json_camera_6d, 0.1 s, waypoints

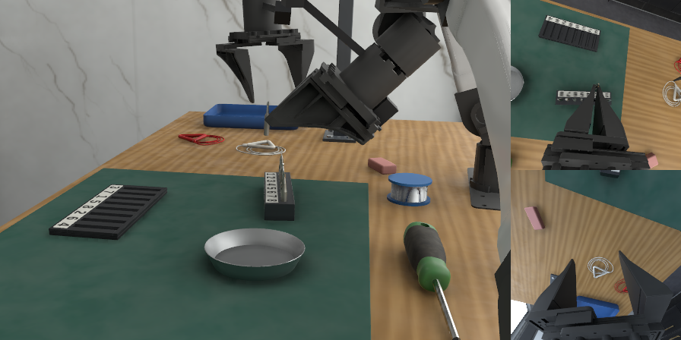R 31 -116 921, 6 97 24, -94 13 -31, 75. L 24 -65 751, -70 65 30, 14 -28 95, 5. Camera 238, 1 -97 -26
{"right": {"position": [0.031, -0.116, 0.921], "rotation": [0.328, 0.207, -0.922, -0.943, 0.135, -0.305], "gripper": 0.075}, "left": {"position": [0.024, -0.065, 0.751], "rotation": [-0.697, -0.710, -0.103, 0.144, -0.280, 0.949], "gripper": 0.005}}

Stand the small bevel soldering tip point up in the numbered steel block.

{"right": {"position": [0.031, -0.116, 0.921], "rotation": [0.335, 0.208, -0.919, -0.940, 0.135, -0.313], "gripper": 0.075}, "left": {"position": [0.025, -0.062, 0.752], "rotation": [-0.697, -0.710, -0.104, 0.146, -0.282, 0.948], "gripper": 0.001}}
